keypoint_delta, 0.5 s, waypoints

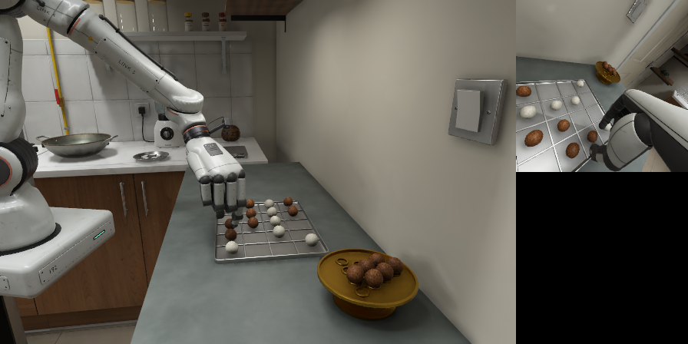R -81 329 735, 1 100 0, 63 -1 -78, 21, tips 22 37 177, 22 97 178, 9 61 105, -14 57 94, -30 55 85. Base. Camera 397, 0 29 96, 100 2 0

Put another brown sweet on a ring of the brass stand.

R505530491t500501500i500498500m500500500r499500500l500500500 B500500500
